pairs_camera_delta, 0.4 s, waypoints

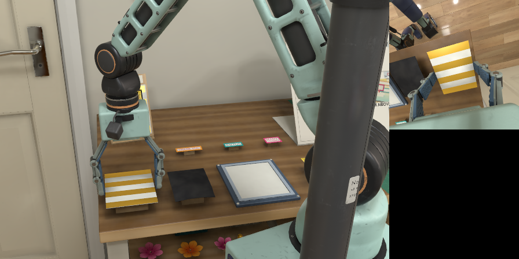R -138 117 944, 1 90 43, -98 10 -18, 108. Camera 1355, 0 -90 -43

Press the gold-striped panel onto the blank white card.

position x=+0 y=-2 z=-1 rotation rx=+0.1 ry=+0.0 rz=+0.1 grip=-8
